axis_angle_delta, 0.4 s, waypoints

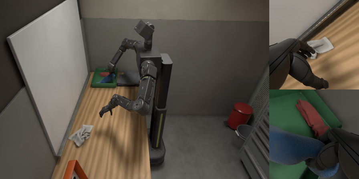R 381 -491 100, 0 14 -99, 5 -99 -14, 17, tips 11 23 105, 18 53 106, 3 52 105, -11 47 103, -24 47 92. L 413 240 182, 0 -1 -100, -100 -1 0, 70, tips 12 2 104, 18 -81 106, 3 -81 105, -11 -81 102, -23 -80 89. Base. Camera 314 1357 1254, -10 -80 -59, -99 10 2

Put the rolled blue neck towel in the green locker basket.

right position: 0.3 1.5 -2.3; rotation: 0.02 0.09 -1.00 2.5; gripper: 0.2; thumb: 0.1 0.4 -0.1; index: 0.0 -0.2 -0.1; middle: 0.0 -0.1 0.0; ring: 0.0 0.0 -0.1; little: 0.0 0.0 0.0
left position: 0.0 0.0 0.0; gripper: 6.9; thumb: 0.0 0.0 0.1; index: 0.0 0.1 0.0; ring: 0.0 0.0 0.0; little: 0.0 0.1 0.0
base: 0.0 0.0 0.0
